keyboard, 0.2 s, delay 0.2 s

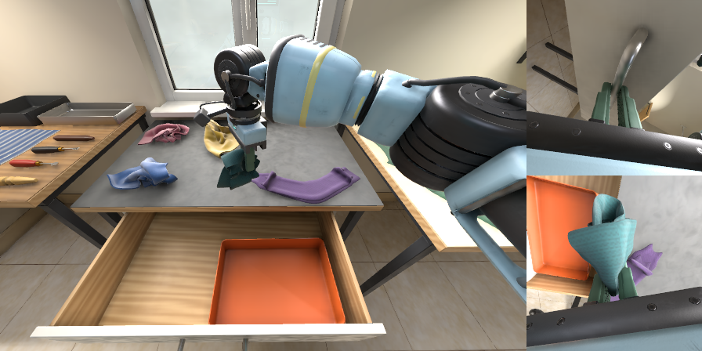R -38 283 347, 0 100 0, -44 0 90, 11. L -114 530 -4, 47 29 83, -1 -94 34, 12. Base. Head 0 43. Camera 610, 0 68 73, 100 0 0

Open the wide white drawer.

R> x6 L> s4 l1 x12
